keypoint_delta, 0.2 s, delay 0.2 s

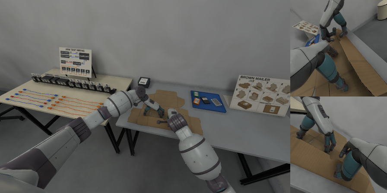R 186 670 481, 4 98 19, 23 -19 95, 15, tips 24 34 132, 25 85 135, 9 54 93. L 68 699 559, 3 100 1, -98 3 19, 119, tips 22 14 151, 30 -130 154, 4 -133 154. Base. Camera 718, 0 66 75, 100 0 0

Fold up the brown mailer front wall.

R482476426502498504500500496t501501501i501499500m500500500 L502515499500495496483505497t500495501i500500500m503505502
